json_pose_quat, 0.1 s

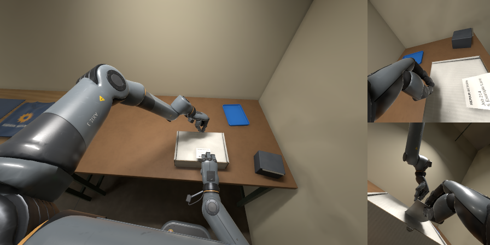R 437 -44 147, 83 7 -56, 55 5 83, 0, tips 17 37 122, 24 51 123, 6 52 124, -13 49 121. L 609 -23 142, -19 -12 -97, -57 82 1, 0, tips 13 -38 122, 24 -47 124, 6 -44 69, -13 -42 61. Base. Head 9 49. Camera 127 11 746, 65 10 -75, 15 -99 0
{"right": {"position": [0.437, -0.044, 0.147], "rotation": [0.320, 0.595, 0.651, 0.346], "gripper": 0.000, "thumb": [0.017, 0.037, 0.122], "index": [0.024, 0.051, 0.123], "middle": [0.006, 0.052, 0.124], "ring": [-0.013, 0.049, 0.121]}, "left": {"position": [0.609, -0.023, 0.142], "rotation": [0.109, 0.296, -0.948, 0.030], "gripper": 0.000, "thumb": [0.013, -0.038, 0.122], "index": [0.024, -0.047, 0.124], "middle": [0.006, -0.044, 0.069], "ring": [-0.013, -0.042, 0.061]}, "base": [0.000, 0.000, 0.000], "head": [0.151, 0.852]}

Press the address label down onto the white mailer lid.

{"right": {"thumb": [0.017, 0.041, 0.121], "index": [0.024, 0.047, 0.122], "middle": [0.006, 0.050, 0.123], "ring": [-0.013, 0.048, 0.121]}, "left": {"thumb": [0.014, -0.040, 0.121], "index": [0.024, -0.051, 0.124], "ring": [-0.014, -0.041, 0.060]}}
